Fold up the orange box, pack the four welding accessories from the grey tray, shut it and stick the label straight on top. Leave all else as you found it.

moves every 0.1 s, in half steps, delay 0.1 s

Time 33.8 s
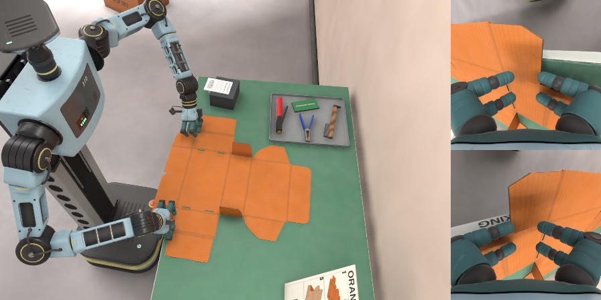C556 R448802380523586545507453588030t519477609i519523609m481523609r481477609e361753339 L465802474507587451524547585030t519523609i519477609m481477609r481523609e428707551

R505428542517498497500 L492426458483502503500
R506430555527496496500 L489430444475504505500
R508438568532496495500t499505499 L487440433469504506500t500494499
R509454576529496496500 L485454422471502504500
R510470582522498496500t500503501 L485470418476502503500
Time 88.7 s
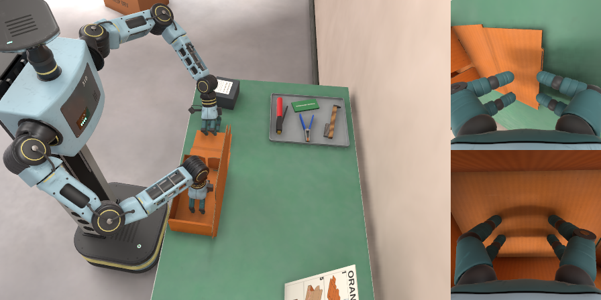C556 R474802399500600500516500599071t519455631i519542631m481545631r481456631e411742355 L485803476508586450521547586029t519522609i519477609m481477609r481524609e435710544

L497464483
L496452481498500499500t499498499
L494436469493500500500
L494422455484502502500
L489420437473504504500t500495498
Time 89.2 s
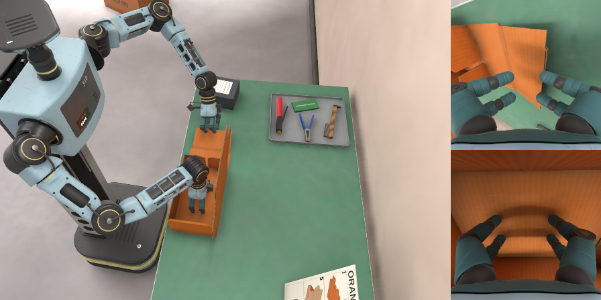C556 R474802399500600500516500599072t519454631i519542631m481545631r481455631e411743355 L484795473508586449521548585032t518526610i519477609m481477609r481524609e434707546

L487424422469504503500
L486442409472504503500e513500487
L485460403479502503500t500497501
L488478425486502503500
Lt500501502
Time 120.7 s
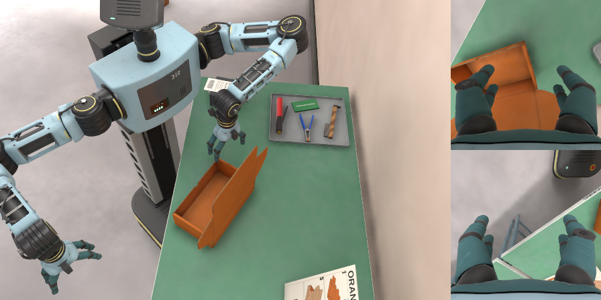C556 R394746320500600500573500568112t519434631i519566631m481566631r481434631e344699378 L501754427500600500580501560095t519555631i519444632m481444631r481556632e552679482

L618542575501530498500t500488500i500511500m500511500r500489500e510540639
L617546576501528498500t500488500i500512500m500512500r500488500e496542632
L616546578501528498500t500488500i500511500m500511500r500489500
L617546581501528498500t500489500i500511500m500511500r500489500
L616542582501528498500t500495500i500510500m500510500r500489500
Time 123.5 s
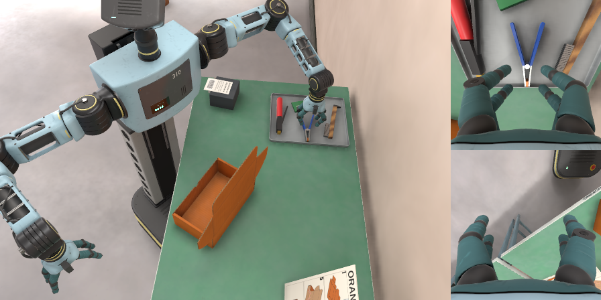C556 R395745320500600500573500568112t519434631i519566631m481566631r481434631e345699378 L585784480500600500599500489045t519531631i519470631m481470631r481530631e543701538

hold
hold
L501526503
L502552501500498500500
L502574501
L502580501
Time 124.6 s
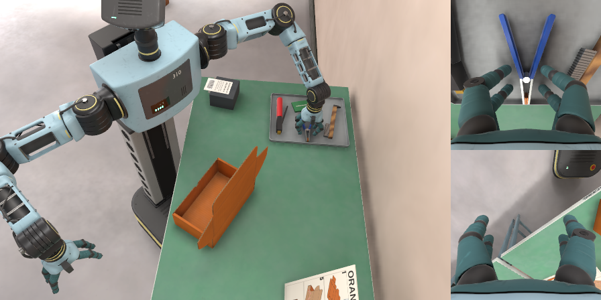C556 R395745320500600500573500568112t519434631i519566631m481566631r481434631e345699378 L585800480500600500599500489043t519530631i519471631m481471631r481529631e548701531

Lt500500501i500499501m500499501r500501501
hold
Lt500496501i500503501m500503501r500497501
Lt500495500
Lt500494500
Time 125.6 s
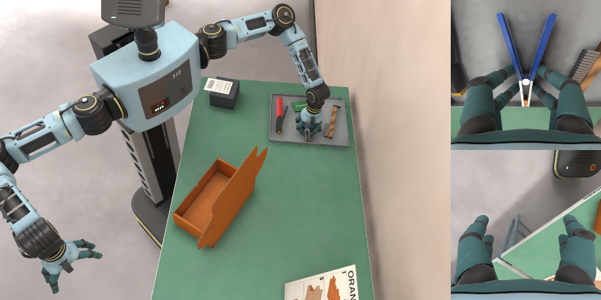C556 R395745320500600500573500568112t519434631i519566631m481566631r481434631e345699378 L585801480500600500599500489030t519523632i519477631m481483631r481517631e548702530

Lt500491497i500511497m500511496r500489496
Lt500484494i500522492m500521490r500479490
Lt500479491i500530487m500529484r500471484
Lt500481492m500528485
Lt500482493
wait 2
L499480502
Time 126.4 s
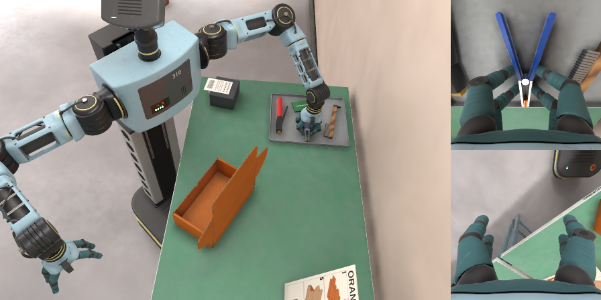C556 R395745320500600500573500568112t519434631i519566631m481566631r481434631e345699378 L585801480500600500599500489025t518520630i519479630m481484631r481515631e548702530

L494458498498502499500
L463432483498518499500
L426418467500534500500
L389424447500544500500
L364440433500546500500
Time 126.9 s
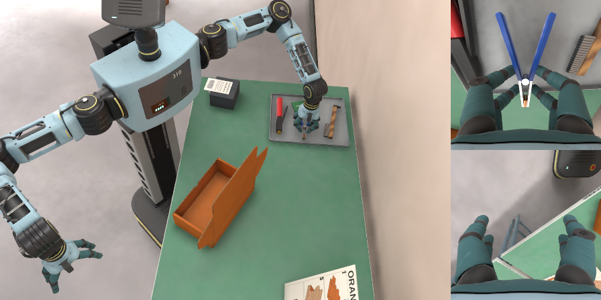C556 R395745321500600500573500568112t519434631i519566631m481566631r481434631e345699378 L579791477500600500598500479025t518520630i519479630m481484631r481515631e545701535

L351452424500542500500
L347456419502540501500
L349454416501538503500
L353448411501538503500
L358442407499538502500
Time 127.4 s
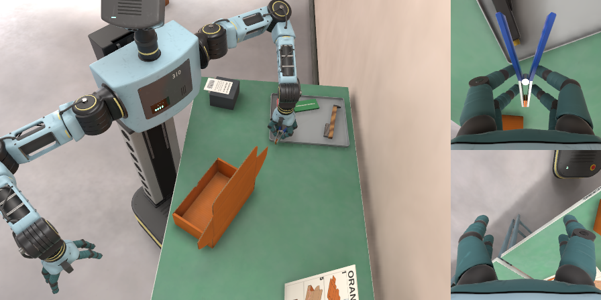C556 R395745320500600500573500568112t519434631i519566631m481566631r481434631e345699378 L551781462501600500588499453025t518520630i519479630m481484631r481515631e545700535

L363438403499538502500
L367436396499536502500
L372436393501534503500
L375440385501528503500e533464322
L378446380499520502500
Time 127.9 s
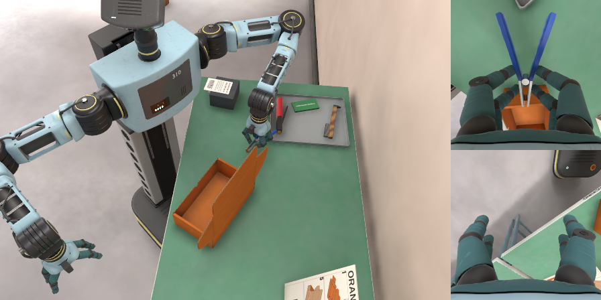C556 R395745320500600500573500568112t519434631i519566631m481566631r481434631e345699378 L525769442501600500575499433025t518520630i519479630m481484631r481515631e555697513

L379456375
L378468373
L378486370e452494313
L379508371e435508324
L392544382e426528344
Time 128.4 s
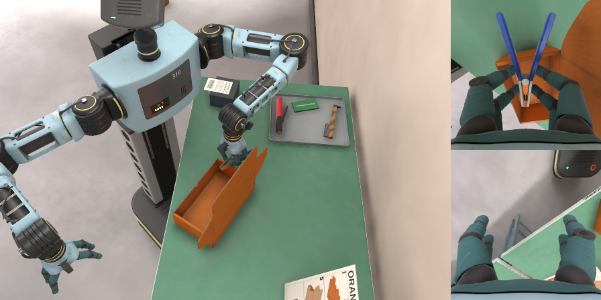C556 R394746320500600500573500568112t519434631i519566631m481566631r481434631e344698378 L503763417501600501570499429025t518520630i519479630m481484631r481515631e553692476

L408572400e429544376
L437568436
L465544467
hold
hold
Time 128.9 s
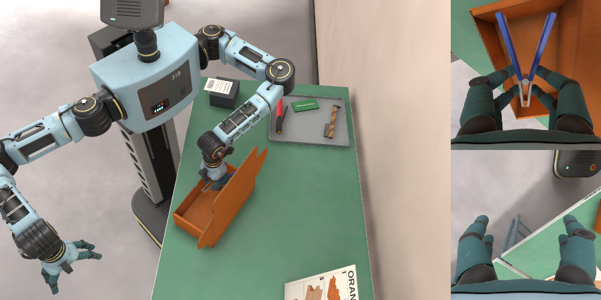C556 R394746320500600500573500568112t519434631i519566631m481566631r481434631e344699378 L488773401501600500570500429025t518520630i519479630m481484631r481515631e542698453

hold
hold
L499530502t500483494m500528484
L501560503
L501588503
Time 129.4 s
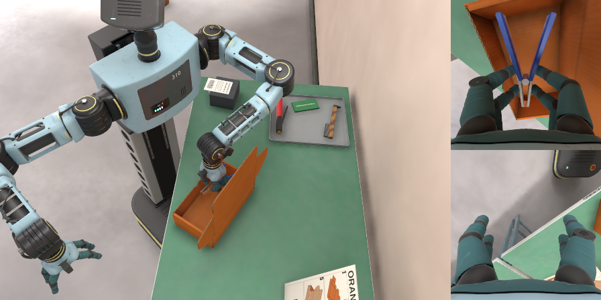C556 R394746320500600500573500568112t519434631i519566631m481566631r481434631e344699378 L488775401500600500570500429025t518520630i519479630m481485631r481515631e541699453

L499598504
L499600504
L499596504
L499580504e482538491
L501560503t500487496i500522492m500522490r500479490
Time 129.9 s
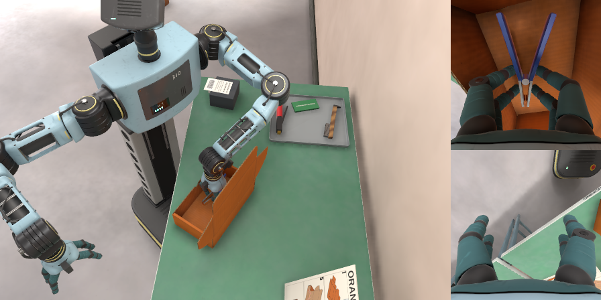C556 R394746320500600500573500568112t519434631i519566631m481566631r481434631e344699378 L488794401500600500570500429025t518520630i519479630m481485631r481515631e539709451

L501536503t500496499i500508498m500508497r500493497
Lt500501500i500499500m500499500r500501500
Lt500503500i500497500m500497500r500503500
Lt500504500i500496500m500496500r500504500
hold
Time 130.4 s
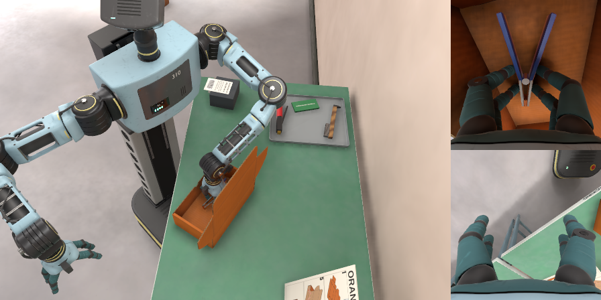C556 R394746320500600500573500568112t519434631i519566631m481566631r481434631e344699378 L488801401500600500570500429030t518523631i519476631m481482631r481517631e537713450

Lt500501500i500499500m500496500r500504500
Lm500495500r500506500
hold
Lm500497500
Lm500498500
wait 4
L501498503
hold
hold
L501466503
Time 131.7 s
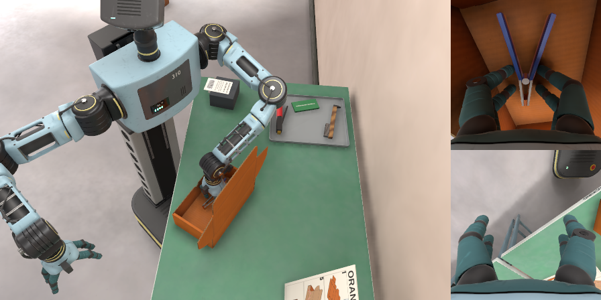C556 R394746320500600500573500568112t519434631i519566631m481566631r481434631e344699378 L488801401500600500570499429034t518525631i519475631m481475631r481525631e537713450

L501432503
L501404503
L499394504
L501390503
L501388506t500507500i500494500m500493500r500507500e513440509
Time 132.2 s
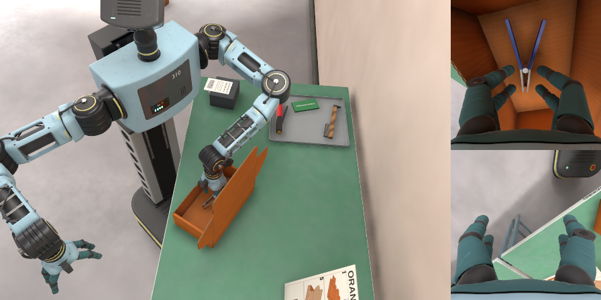C556 R394746320500600500573500568112t519434631i519566631m481566631r481434631e344699378 L488789401501600499570499429034t518525631i519475631m481475631r481525631e540707452

L509384526502496501500t500508500i500492500m500492500r500508500
L521386551502492501500
L546416586502480501500
L568454611500472500500
L587494626500466500500e561486635
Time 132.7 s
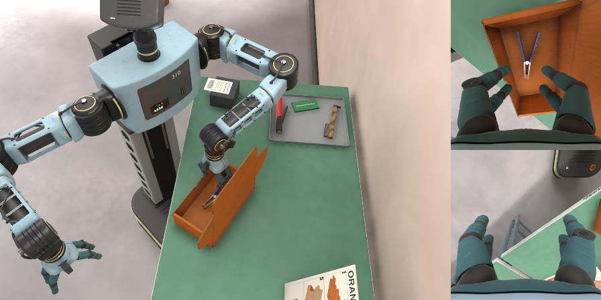C556 R394746320500600500573500568112t519434631i519566631m481566631r481434631e344699378 L491767407500600499573499431048t518532631i519468631m481468631r481532631e546695459

L599520629502466501500
L606532626503466499500
L609538621503468499500
L611538618503470499500
L615536616503470499500
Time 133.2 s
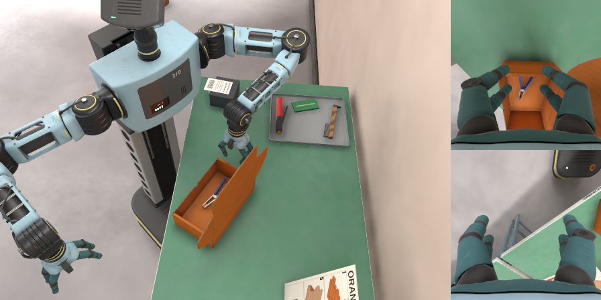C556 R394745320500600500573500568112t519434631i519566631m481566631r481434631e344698378 L510769430500600499586499449049t518533631i519467631m481467631r481533631e556695489

L617534617503470499500
L619530616501470498500
L619526621501470498500
L618520622501470498500
L613514629503468499500
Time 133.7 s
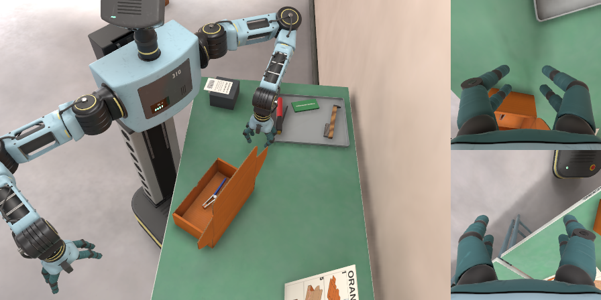C556 R394745320500600500573500568112t519434631i519566631m481566631r481434631e344698378 L533775452500600499594500467049t518533631i519467631m481467631r481533631e551699523

L607510632503468499500e406518622
L597506640503474499500e399520611
L583506645501480498500
L560524644
L538544634
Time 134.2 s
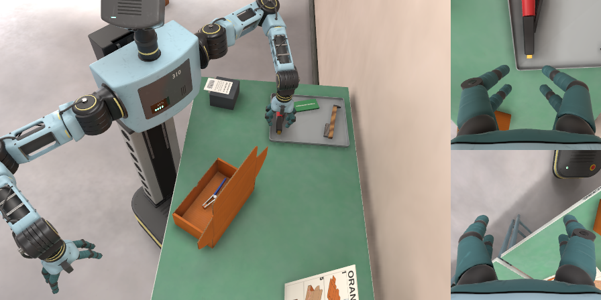C556 R395745320500600500573500568112t519434631i519566631m481566631r481434631e345699378 L554777476500600499599500485049t518533631i519467631m481467631r481533631e533702548

L519542597
L507528558
hold
L502504508
hold
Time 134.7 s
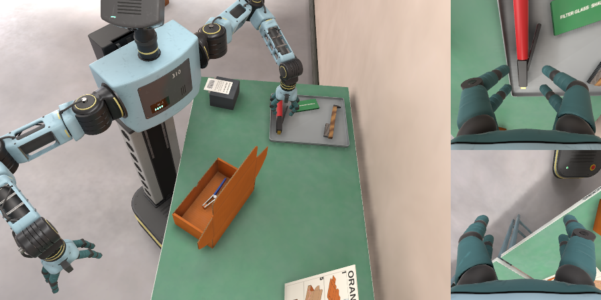C556 R394745321500600500573500568112t519434631i519566631m481566631r481434631e345699378 L559783494500600499599500488049t518533631i519467631m481467631r481533631e522703556

hold
L499526502
L499552502500498500500t500496499i500507499m500507499r500493499e519502489
L499574502t500498500i500502500m500502500r500498500
L499578502500498500500t500494500i500509499m500509499r500491499
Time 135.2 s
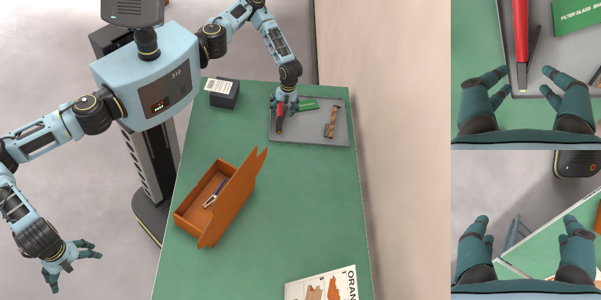C556 R394745320500600500573500568112t519434631i519566631m481566631r481434631e345699378 L559786494500600500599500488048t518532631i519468631m481468631r481532631e523703555

L499568502500498500500t500500501i500499501m500499501r500501501e538492475
L499550502i500500501m500500501r500500501e533486479
L499530502t500497500i500505500m500505500r500495500e523490484
L499516502t500492499i500511498m500511498r500489498
Lt500490498i500515496m500515496r500485496
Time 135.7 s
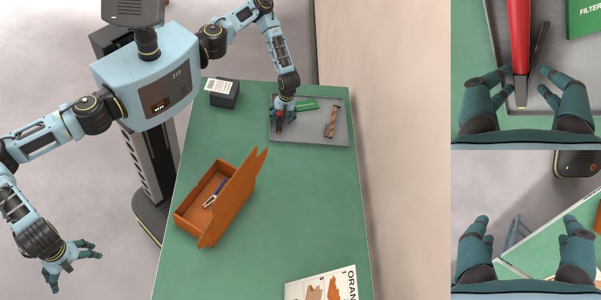C556 R395745320500600500573500568112t519434631i519566631m481566631r481434631e345699378 L559799494500600500599500489041t518529631i519472631m481472631r481528631e530701551

L500502500t500501500i500497500m500497500r500503500
Lt500503500i500494501m500493501
Lt500498500i500503500m500502500r500498501
Lt500487497i500519495m500520495r500481495
Lt500478493i500533487m500533487r500467487
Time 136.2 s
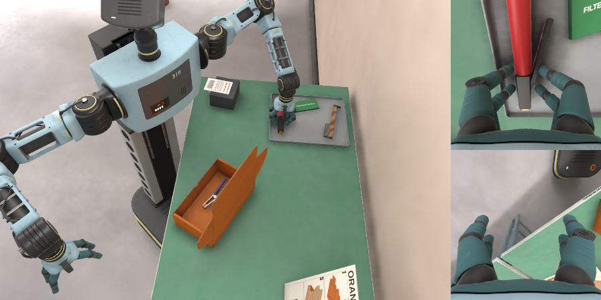C556 R395745320500600500573500568112t519434631i519566631m481566631r481434631e345699378 L559800494500600500599500489036t518526631i519474631m481474631r481524630e531701550

Lt500477491i500534484m500532484r500469484
Li500532484m500529485
Lr500472485
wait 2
L499480502
L498458496500502500500
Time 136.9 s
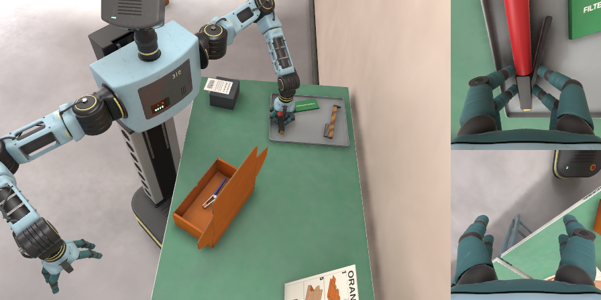C556 R395745320500600500573500568112t519434631i519566631m481566631r481434631e345699378 L559800494500600500599500489028t519523630i519479630m481481630r481516630e531701550

L495426468500518500500
L489406435500538500500
L475404397500548500500
L458416373500550500500
L436432363500546500500
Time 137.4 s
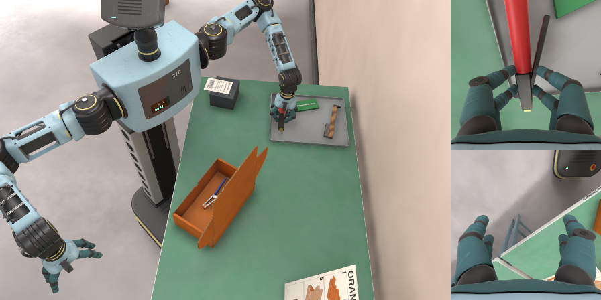C556 R394745321500600500573500568112t519434631i519566631m481566631r481434631e345699378 L558787486500600500597500475027t518522630i519479630m481482630r481516629e531701550

L420440364500542500500
L404444370500538500500
L395446377500534500500e581490386
L387448381499532502500e577482371
L385450384499530502500e568476353
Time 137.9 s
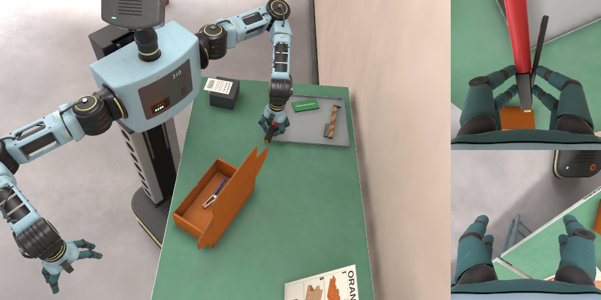C556 R395745320500600500573500568112t519434631i519566631m481566631r481434631e345699378 L543775460501600500586500449027t518522630i519479630m481482630r481516629e546701534

L384452386499530502500e556474340
L381454386500528500500e542474323
L381458384500526500500e526474318
L382462382499520502500e503480312
L384468379e482484312
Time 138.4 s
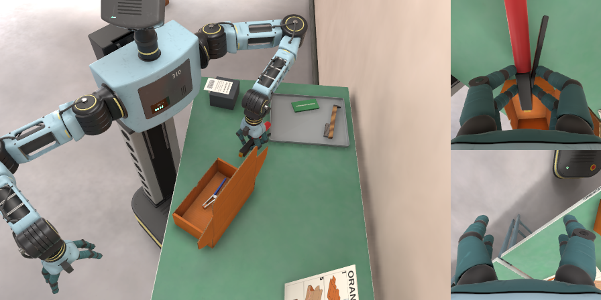C556 R395745320500600500573500568112t519434631i519566631m481566631r481434631e345698378 L520766437501600500574500432027t518522630i519479630m481482630r481516629e557696502

L386472375499506502500e464488320
L391482369e449494328
L397492363
L407506358
L418524356
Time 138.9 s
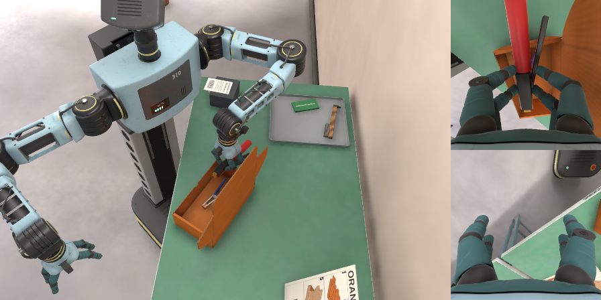C556 R394746320500600500573500568112t519434631i519566631m481566631r481434631e344699378 L498761412501600501570500428027t518522630i519479630m481482630r481516629e550694466

L436554366
L454578382
L474568420t500480492i500533483
L488542456
hold
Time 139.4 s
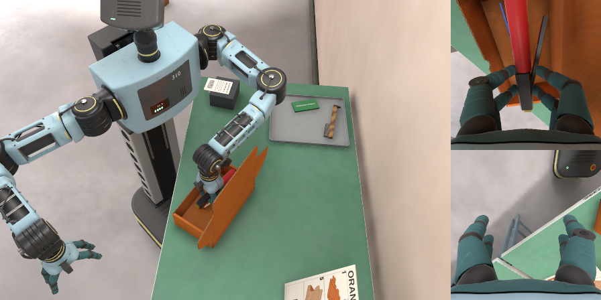C556 R394746320500600500573500568112t519434631i519566631m481566631r481434631e344699378 L485771387500600502570501428027t518522630i519479630m481482630r481516629e533701445

hold
hold
hold
L502498501498500499500
L501498503
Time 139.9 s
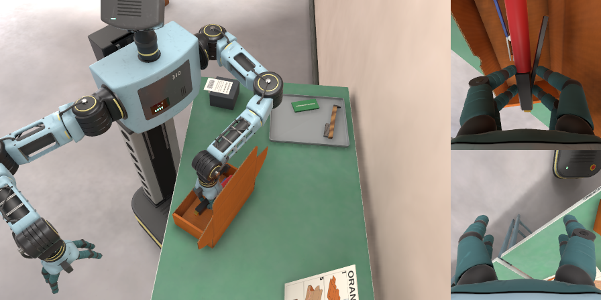C556 R394745320500600500573500568112t519434631i519566631m481566631r481434631e344699378 L485773385500600500570500428027t518522630i519479630m481482630r481516629e532703443

L504514501e497502498
L511540498e492516494
L513568494e487532494
L511586495e484544494
L506594499e482550495
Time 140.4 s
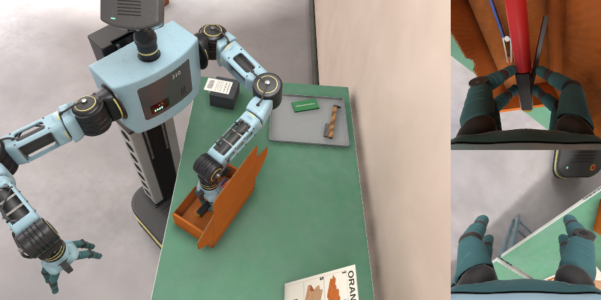C556 R394745320500600500573500568112t519434631i519566631m481566631r481434631e344699378 L486778384500600500570500428027t518522630i519479630m481482630r481516629e531705443

L503596502e478550493
L499586504e477544492
L499568504
L499546504t500490497i500518493m500515494r500485494
L501526503t500499500i500499500m500499500r500499500
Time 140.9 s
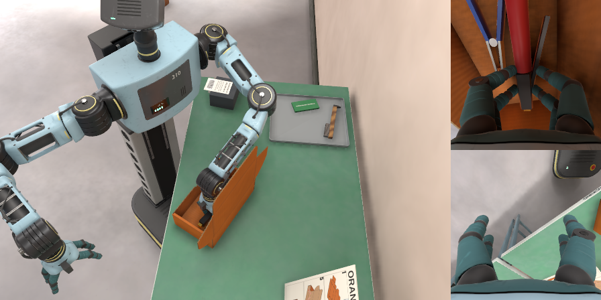C556 R394746320500600500573500568112t519434631i519566631m481566631r481434631e344699378 L487796383500600500570500428026t518522630i519479630m481482630r481516629e527714442

Lt500502500i500498500m500498500r500502500
Lt500504500i500496500m500496500r500504500
hold
hold
Lt500499500i500498500m500496500r500505500
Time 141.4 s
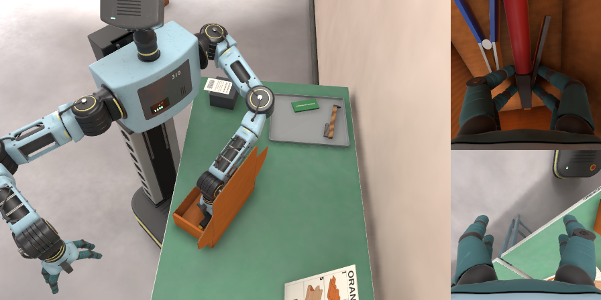C556 R394746320500600500573500568112t519434631i519566631m481566631r481434631e344699378 L487800383501600500570500428034t518526630i519475630m481478630r481520630e527715442

Lt500500501i500498501m500496501r500506501
Lt501501501i500498501m500496501r500506501
Li500498501
Lm500498500r500503500
Lr500502500
Lt500501500
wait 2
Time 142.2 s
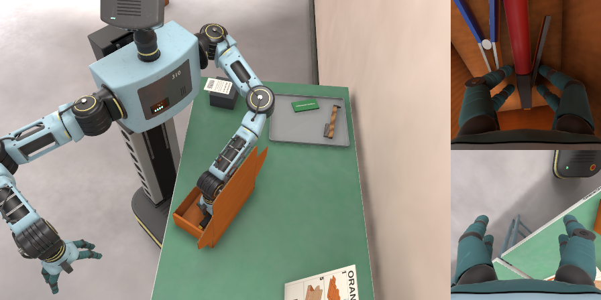C556 R394746320500600500573500568112t519434631i519566631m481566631r481434631e344699378 L487800383501600500570499428039t519528631i519472631m481472631r481528631e527715442

L498466503
L497434505
L496408507
L496398507
L496396507e514444500
L495394511t500496500i500504500m500504500r500496500
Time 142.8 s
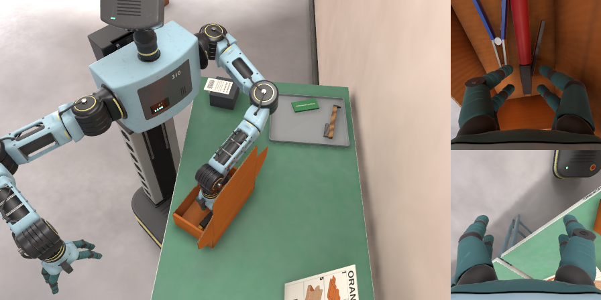C556 R394746320500600500573500568112t519434631i519566631m481566631r481434631e344699378 L486788384501600499570499428039t519528631i519472631m481472631r481528631e530710443

L497388537502498501500t500494499i500509498m500509498r500491498
L500384572502496501500t500496500i500504500m500504500r500496500
L512398612502490501500t500493498i500512497m500511497r500489497
L523418641500482500500t500501501i500499501m500499501r500501501
L542444656502478501500t500501501m500498501r500502501e579464608
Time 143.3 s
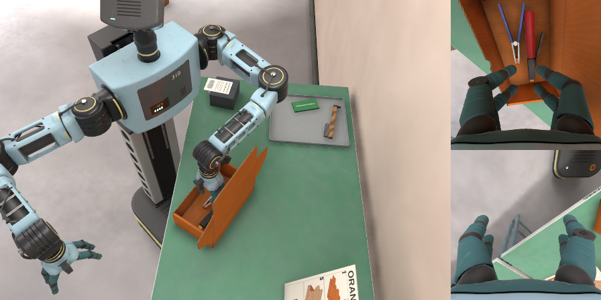C556 R394746320500600500573500568112t519434631i519566631m481566631r481434631e344699378 L486767392500600499571499430027t519522630i519479630m481479630r481521630e537698448

L562462659503476499500e581470631
L582478654503476499500e573476650
L599490646503476499500
L616498633504476501500i500499500
L627502624503478502500
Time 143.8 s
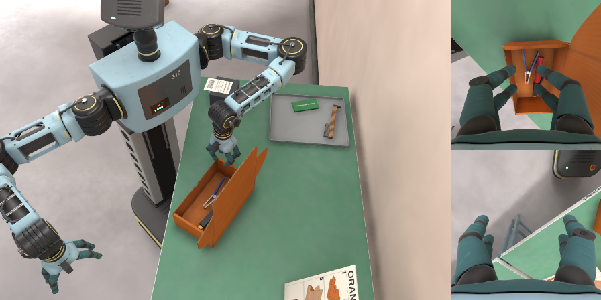C556 R394746320500600500573500568112t519434631i519566631m481566631r481434631e345699378 L499759421501600498581499441030t519524631i519477631m481477631r481523631e553692474

L637508611503480499500
L643512603503480499500
L647514596503482499500
L653516591503482499500
L656518588501482498500
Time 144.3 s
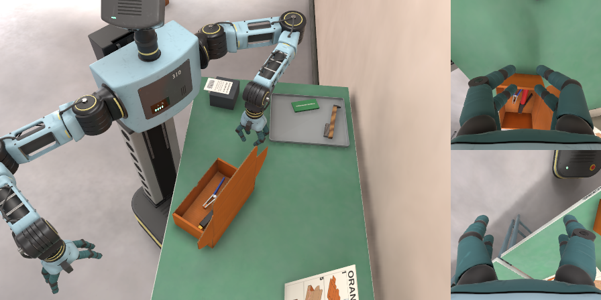C556 R394745320500600500573500568112t519434631i519566631m481566631r481434631e345699378 L525760442500600499588500453031t519524631i519477631m481477631r481523631e555695512

L657518586501482498500
L658520587501484498500
L658520587501484498500
L658522587502484497500
L656524588502484497500
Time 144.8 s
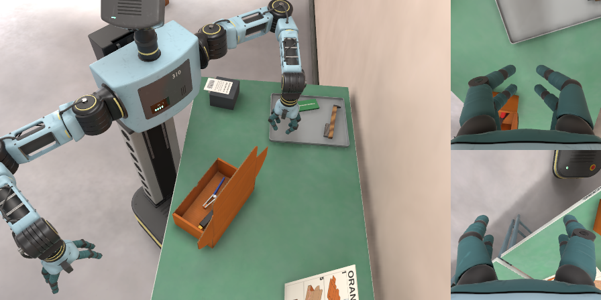C556 R394745320500600500573500568112t519434631i519566631m481566631r481434631e345699378 L556763457499600499593501463031t519524631i519477631m481477631r481523631e546699533

L653526591502482497500
L653526595501482498500
L649530598501484498500
L647534601501488498500
L641542606
